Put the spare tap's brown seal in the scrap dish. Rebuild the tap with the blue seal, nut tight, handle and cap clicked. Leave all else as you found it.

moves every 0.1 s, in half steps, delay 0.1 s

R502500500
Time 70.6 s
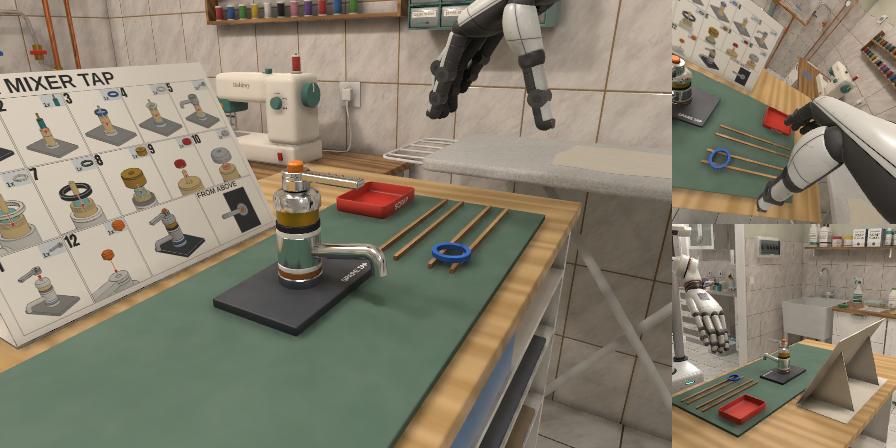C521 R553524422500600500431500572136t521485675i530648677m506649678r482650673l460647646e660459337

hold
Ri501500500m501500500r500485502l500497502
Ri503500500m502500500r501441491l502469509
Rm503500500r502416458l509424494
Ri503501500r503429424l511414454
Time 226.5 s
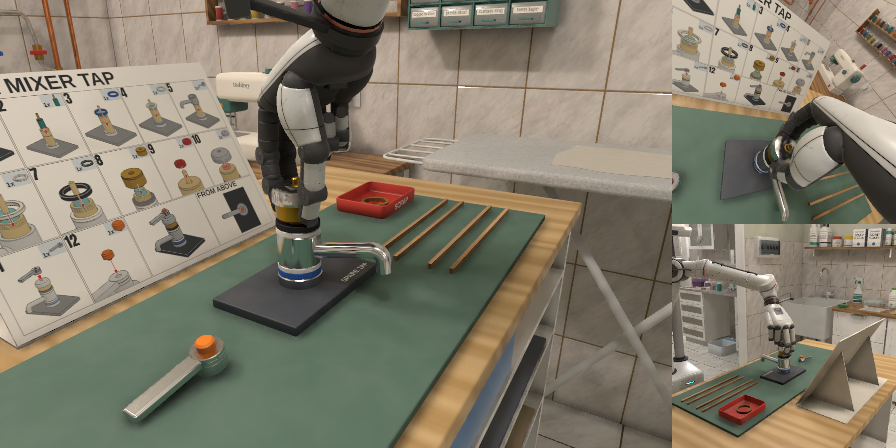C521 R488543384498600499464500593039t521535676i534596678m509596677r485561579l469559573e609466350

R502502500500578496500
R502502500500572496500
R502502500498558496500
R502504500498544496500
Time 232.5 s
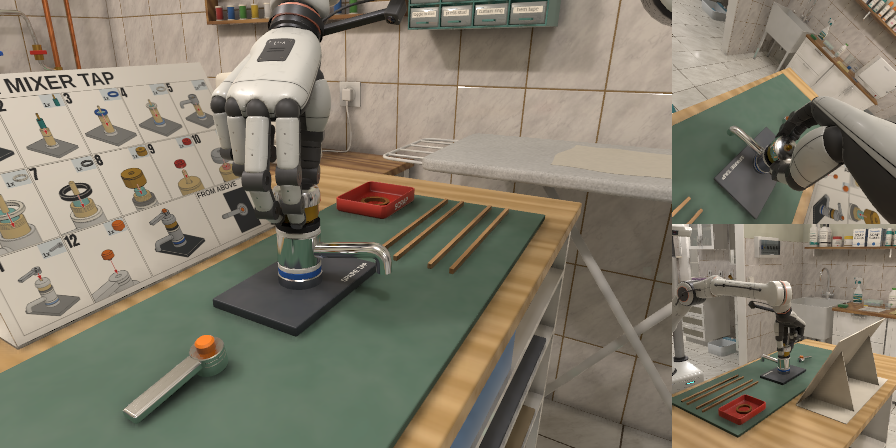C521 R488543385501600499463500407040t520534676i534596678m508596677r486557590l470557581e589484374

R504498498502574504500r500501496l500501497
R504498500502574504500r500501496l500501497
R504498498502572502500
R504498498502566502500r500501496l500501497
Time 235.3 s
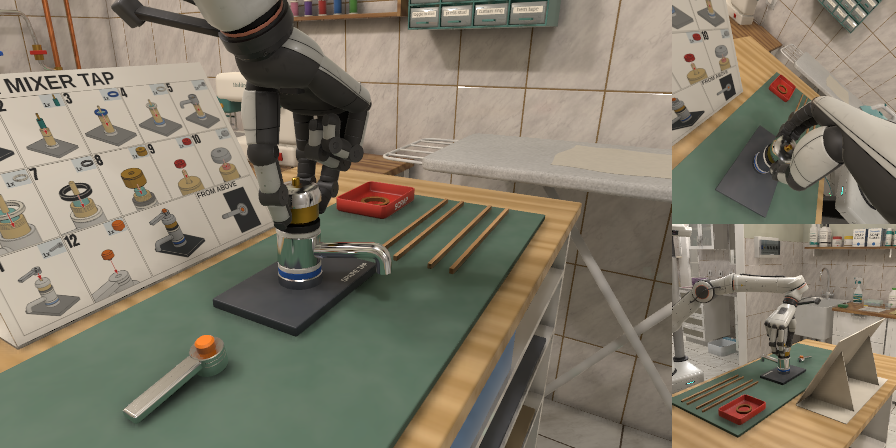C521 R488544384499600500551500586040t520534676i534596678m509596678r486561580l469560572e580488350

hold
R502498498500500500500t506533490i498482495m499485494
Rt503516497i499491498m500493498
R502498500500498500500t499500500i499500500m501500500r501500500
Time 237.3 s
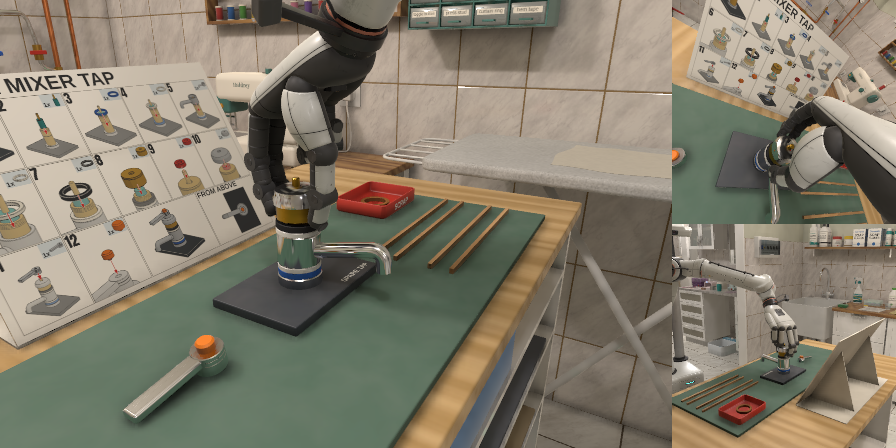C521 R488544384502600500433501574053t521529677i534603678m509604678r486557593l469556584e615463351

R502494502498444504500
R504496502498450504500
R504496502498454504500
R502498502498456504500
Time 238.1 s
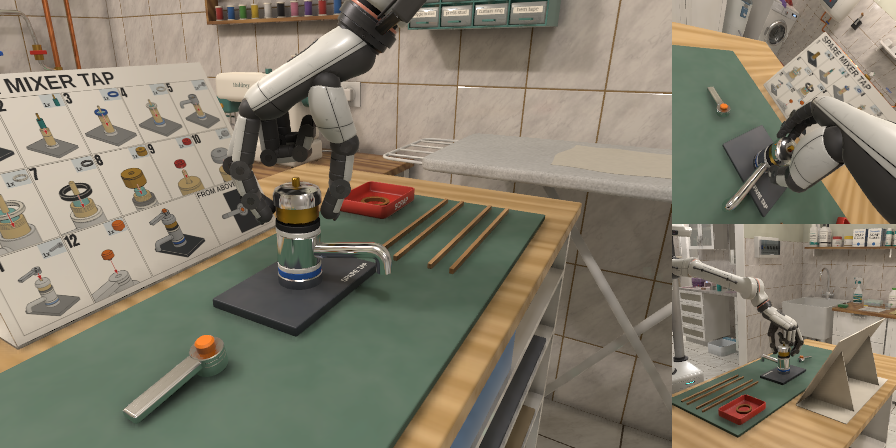C521 R488544384500600501400500504053t521529677i534603678m509604678r486557594l469556584e619462357

R502498502496446500500
R502496500496442500500
R502496502496438500500
R502498502496434500500
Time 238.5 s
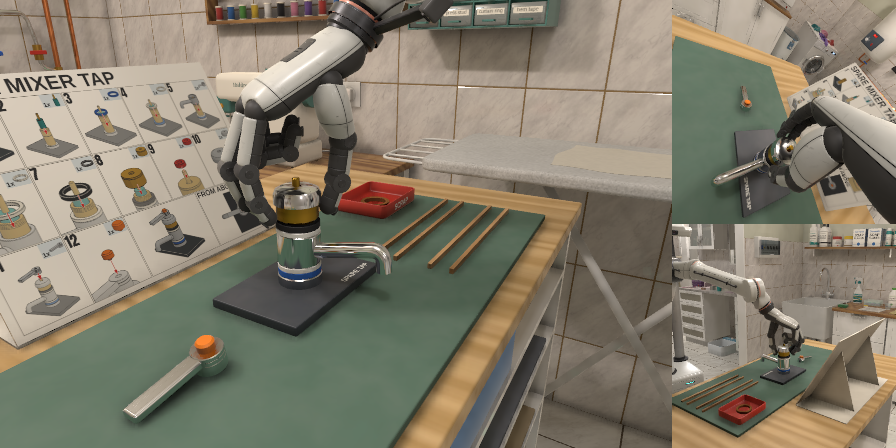C521 R488544384500600501407500464053t521529677i534603678m509604678r486557594l469556584e612466362

R502500502498428500500
R502498502498424498500
R504498502496426498500
R502500500496428498500
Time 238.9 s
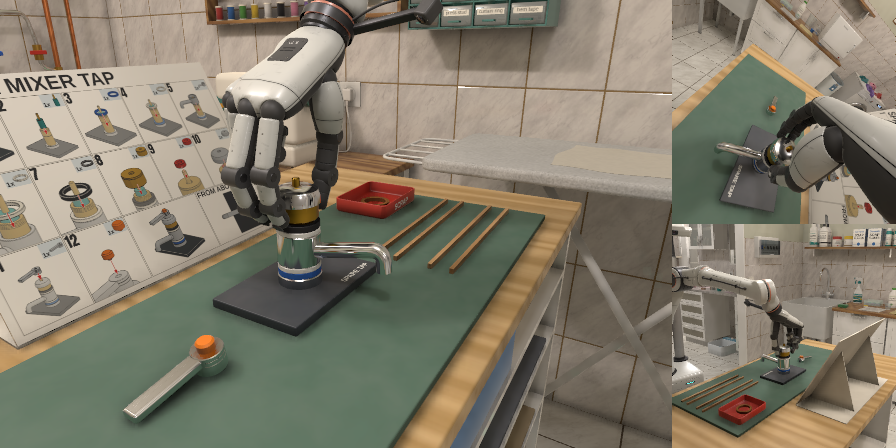C521 R488543384499600502439501421053t521529677i534603678m509604678r486557594l469556584e599475370

R502500500498434496500
R502500498498448496500
R504500500498466496500
R504498500498482496500
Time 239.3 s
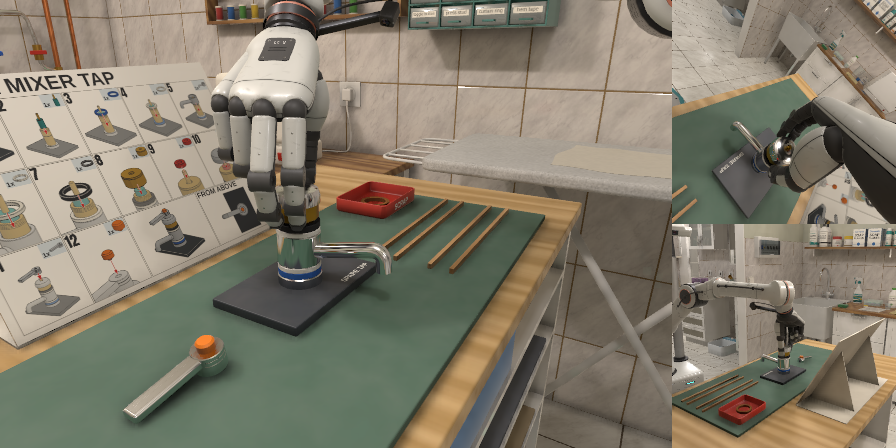C521 R488543384498600500483500401053t521529677i534603678m509604678r486557594l469556584e583491376

hold
R504500498500500498500
hold
hold
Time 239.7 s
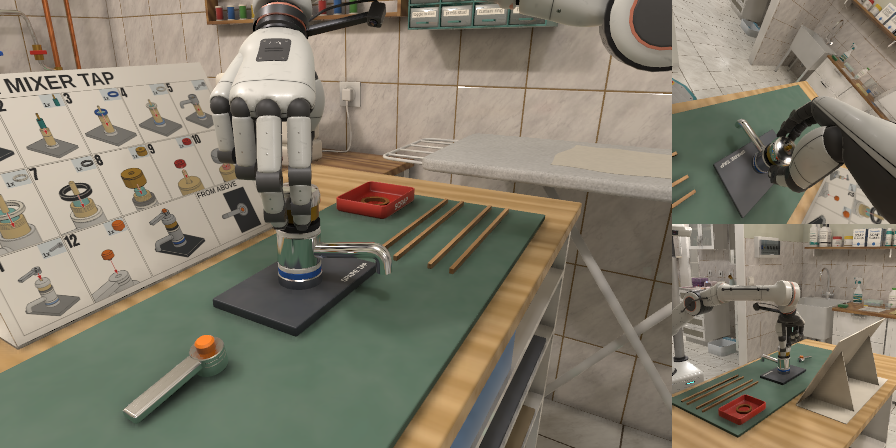C521 R488544384500600500491500400053t521529677i534603678m509604678r486557594l469556584e580496377

R502498500500502500500t500503500i500498500m500496500
Rt500505500i500496500m500495500
R504498500500504500500m500495500
R504498500500504500500t500499500i500496500m500495500
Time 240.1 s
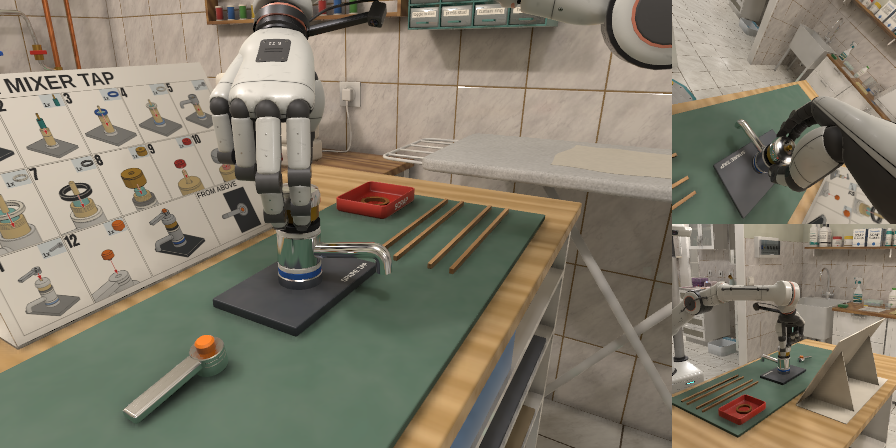C521 R488544384500600500490500400049t521531677i534601678m509601678r486557594l469556584e580496377

R504496498500506500500i500496501m500495500
R502496500500512500500m500499500
R504498500500524500500i500495500
R504498502500534502500t501501500i500498500m500499500
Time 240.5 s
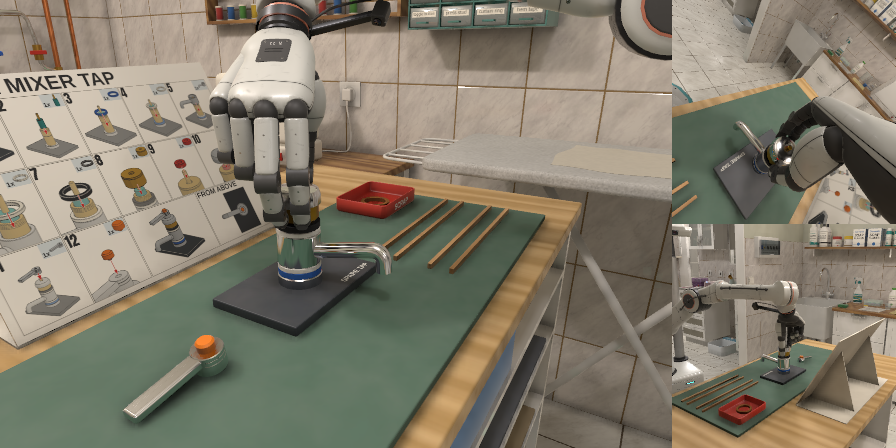C521 R488544384501600500484500401046t521530677i534597679m509597678r486557594l469556584e582493376

R504496502500550502500t501514498i499493498m500492498r500501498l501500499
R504496502502564502500t502527494i498487496m499486495r500500496l501501496
R504496500502572502500t503535490i497482494m499483493r500500496
R504496500502576504500i497482495r500500496l501501496
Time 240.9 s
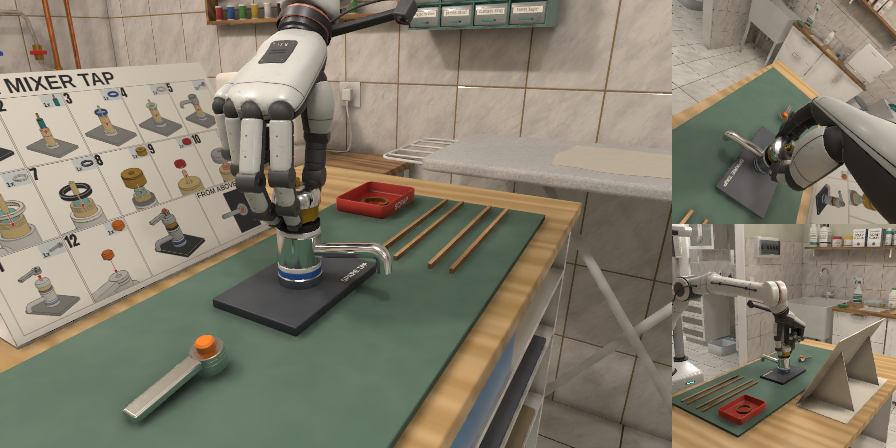C521 R488544384502600500450501413041t521533676i534595678m509595678r486557592l470556583e593480373

R504496500502574504500t504534490i497482495m500483494r500500496l501501497
R504496500504570504500r500500496l501501497
R504496500504566504500r500501496l500501497
R506496500504562502500r500501496l500500497
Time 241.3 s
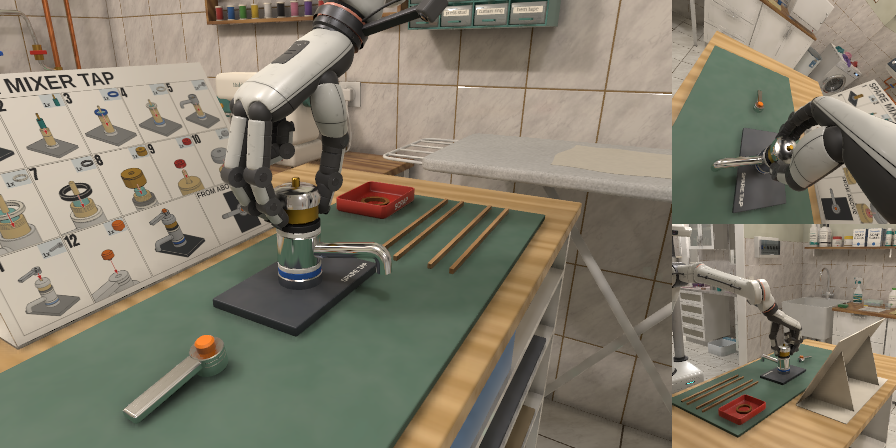C521 R488544384501600499412501453039t521534676i534595678m509595677r486557587l470558578e608468364

R504496498502556502500i498481495r500501496l500501497
R504496498502550502500
R504496498504548500500r499501497l500501497
R504496498504544500500
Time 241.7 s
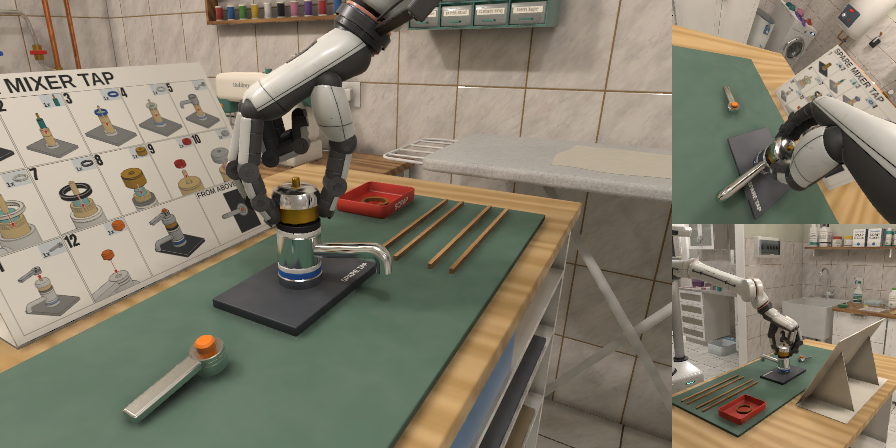C521 R488544384500600498400500495039t521534676i535595678m509595678r486558582l470559575e617463358

R504496498502544500500
R504496498502542498500r500502499
R504496498502544498500
R504498498502546498500
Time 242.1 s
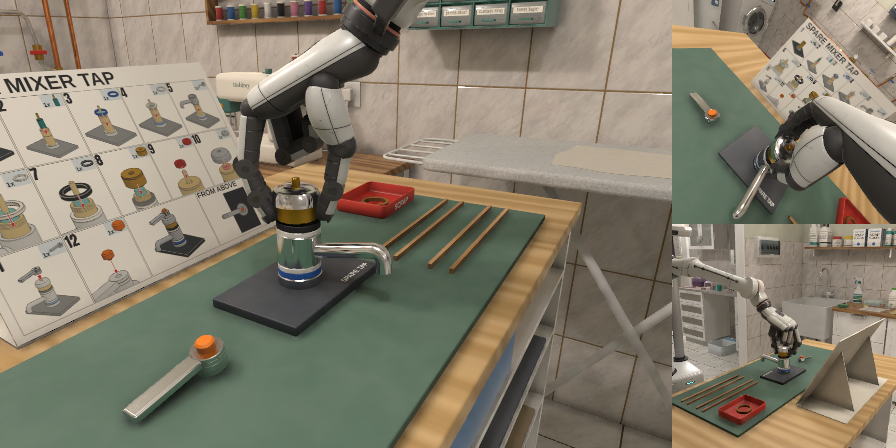C521 R488544384500600499404500529039t521534676i535595678m509595678r486559580l469559573e620462355

R504496498502550498500
R504496496502556498500
R504498496502568498500
R504498498502578496500
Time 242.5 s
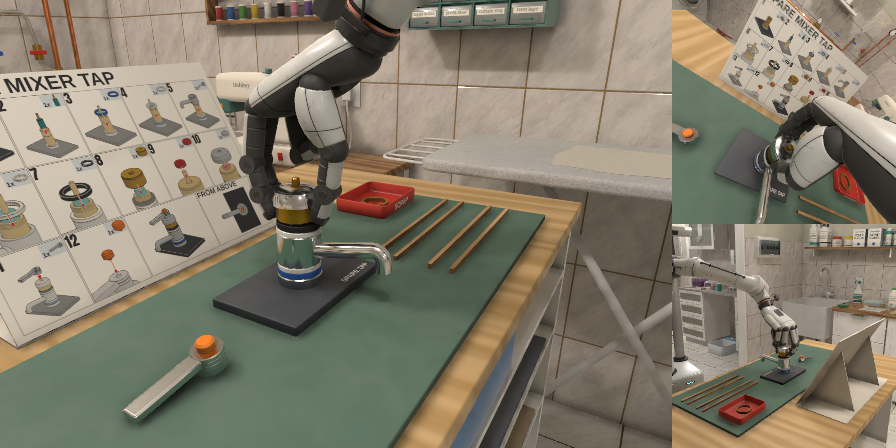C521 R488544384499600499422500563039t521535676i535595678m509596678r486560580l469559572e619462352

R502496498502584496500
R502496498502586496500
R502496498500584496500
R502496498500580496500
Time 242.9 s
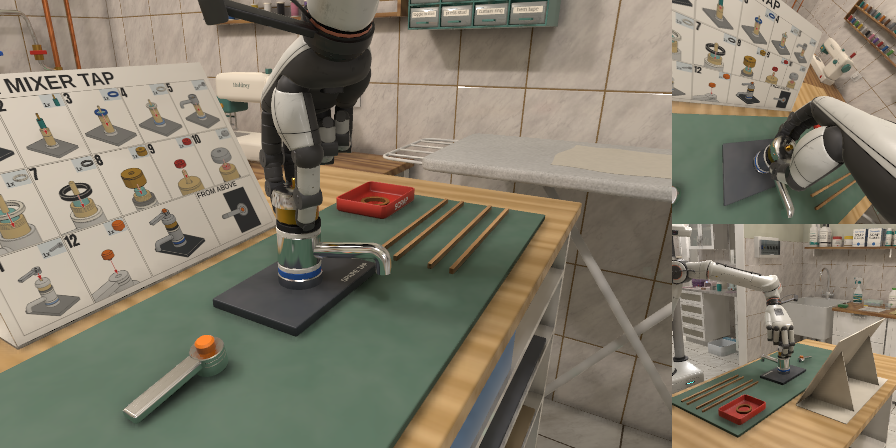C521 R488544385499600500475500597039t521534676i535595678m509595678r486560580l469559572e605468350

R502496498500574496500
R502496498500570498500
R502496498500558498500
R502496498498544498500
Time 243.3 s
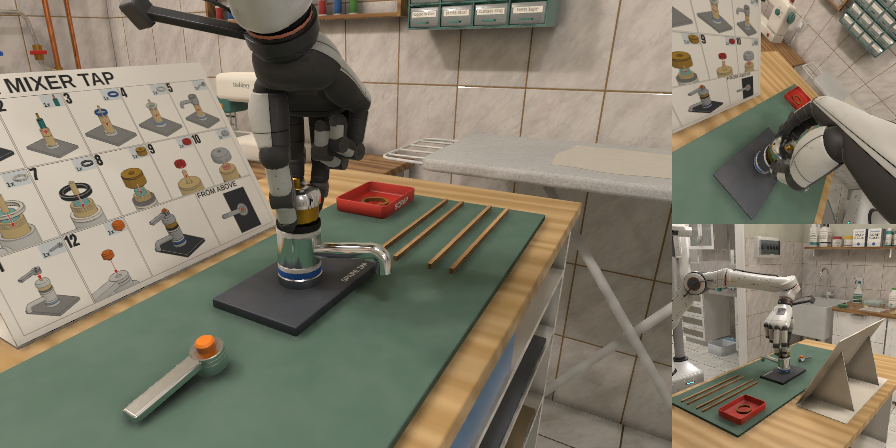C521 R488544384499600501532500595039t521534676i535595678m509595678r486560580l469559572e587480349

R502496498498526498500
hold
hold
Rt504529492i496482495m499484494r499501499
